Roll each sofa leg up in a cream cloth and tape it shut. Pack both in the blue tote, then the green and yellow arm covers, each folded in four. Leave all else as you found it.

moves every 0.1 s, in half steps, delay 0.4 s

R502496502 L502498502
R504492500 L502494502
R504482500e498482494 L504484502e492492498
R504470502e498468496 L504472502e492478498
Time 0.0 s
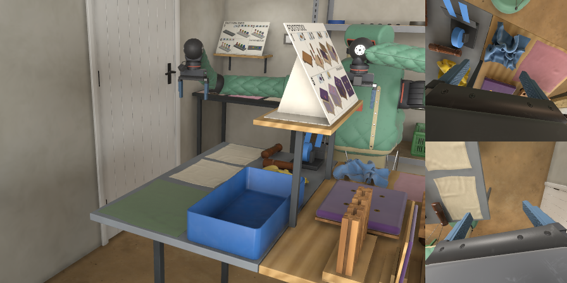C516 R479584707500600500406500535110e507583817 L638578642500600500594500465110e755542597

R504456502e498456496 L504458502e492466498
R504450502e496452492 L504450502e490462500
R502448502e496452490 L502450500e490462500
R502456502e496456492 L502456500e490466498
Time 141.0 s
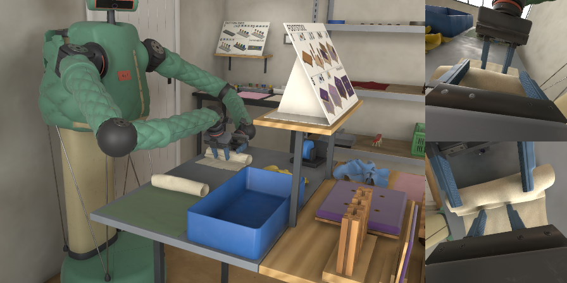C516 R511640666520592535587500451045e427583545 L514633671450514414413500550110e518597840

R488470480492500504500 L476506464
R488478484494500504500 L478506466
R488484484494500504500 L478508466
R488492486494500504500 L480508470
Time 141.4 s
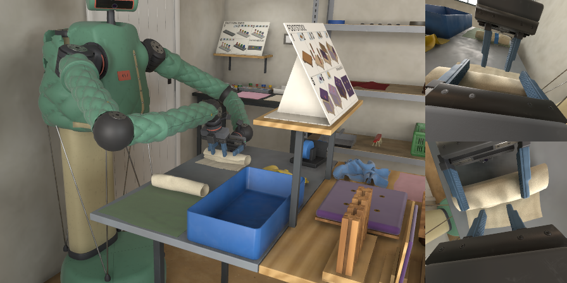C516 R508634661518594530587500450045e426578542 L510633664450515414414500550110e520600835

R490496486494500504500 L482506476
R492498490 L486506480
R494498492496500502500 L488506484
R494498494 L490506490e504508484
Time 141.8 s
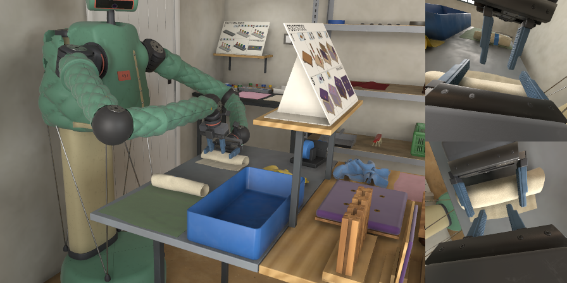C516 R506630658515596525587500450045e426573541 L505633657450515415414500550110e523603828

Le500508490
hold
L498504500
R500496502
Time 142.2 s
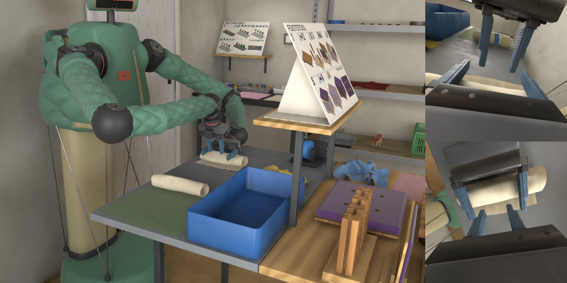C516 R505630656513597522587500451045e426571541 L503634653450516415414500550110e525603824

R506496514
R514498526
R518502534
R520508536
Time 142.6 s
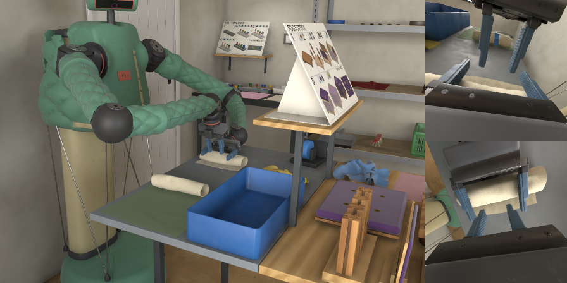C516 R505630655513597522587500450045e426571541 L503634652450516415414500550110e526602823

R514518528
R506524516 L498502500
R502516506 L498492502
L502482508
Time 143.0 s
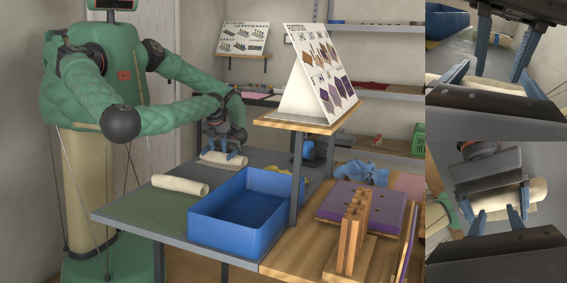C516 R508631660513597522587500451045e431572544 L503634652450516415414500550110e526602823

L512476524
L521478540
L525484550
L525488548
